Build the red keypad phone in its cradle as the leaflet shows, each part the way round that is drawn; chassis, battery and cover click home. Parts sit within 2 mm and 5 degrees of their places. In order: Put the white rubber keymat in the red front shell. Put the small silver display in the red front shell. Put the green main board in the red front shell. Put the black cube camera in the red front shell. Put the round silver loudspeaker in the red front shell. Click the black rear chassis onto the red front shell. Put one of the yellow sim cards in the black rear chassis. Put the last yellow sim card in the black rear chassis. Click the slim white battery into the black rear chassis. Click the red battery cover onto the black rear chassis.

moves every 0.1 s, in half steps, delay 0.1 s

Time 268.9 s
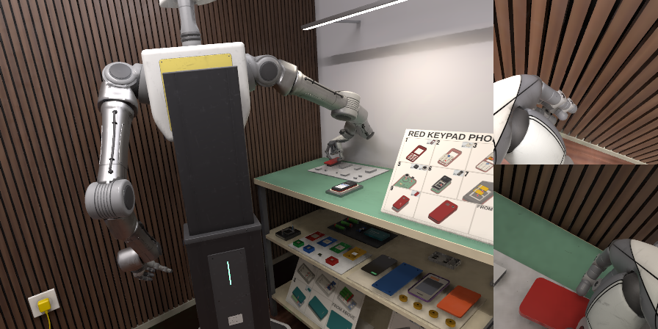C514 R607612656487599492448500585026t515521623i517579624m507548568r489546561e597534567 L392678533557566549581464454104t509510633i525388635m506387635r489387631e401567448

R487474433498500502500
R481482402
R482488388498500504500e532472390
R482492386
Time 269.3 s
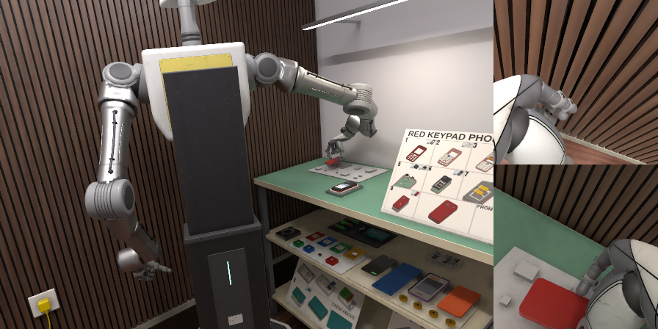C514 R604608641487599491448501585026t515521623i517579624m507548568r489546561e604528553 L392678533557566549581464454104t509510633i525388635m506387635r489387631e401567448

R482496388498500506500
R482496388
R482498384498498506500
R480500382
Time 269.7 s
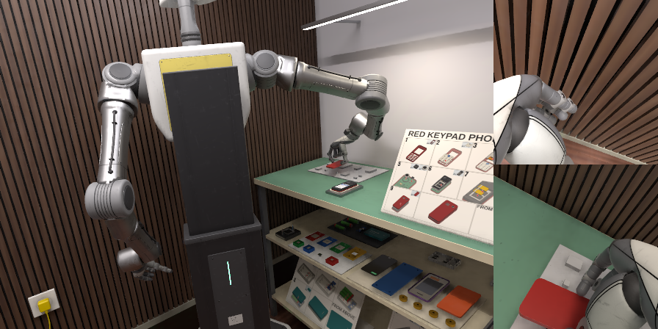C514 R601607618485598491448500585026t515521623i517579624m507548568r489546561e608521531 L392678533557566549581464454104t509510633i525388635m506387635r489387631e401567448

R482502382498500504500
R482504384498500504500e485486403
R482504386498500506500
R480504388
